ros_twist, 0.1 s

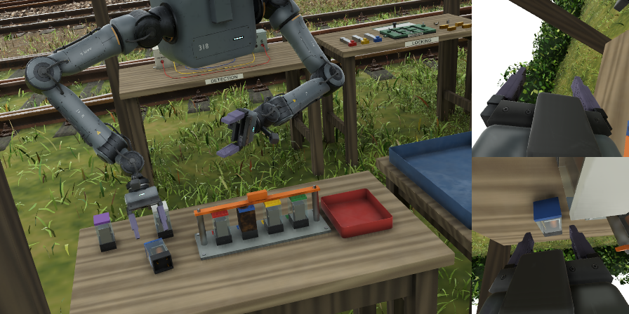R 322 -446 87, 56 -10 -82, 17 99 0, 74. L 427 -216 343, 42 -90 7, -20 -17 -96, 94. Base. Camera 1666 -862 902, -80 44 -41, 52 85 -12

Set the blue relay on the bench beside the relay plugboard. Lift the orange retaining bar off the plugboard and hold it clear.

right_twist: {linear: {x: 0.000, y: 0.000, z: 0.000}, angular: {x: 0.00, y: 0.00, z: 0.00}}
right_gripper: {position: 0.074}
left_twist: {linear: {x: 0.019, y: 0.041, z: -0.075}, angular: {x: -0.55, y: 1.04, z: 0.76}}
left_gripper: {position: 0.094}
cmd_vel: {linear: {x: 0.000, y: 0.000}, angular: {z: 0.00}}
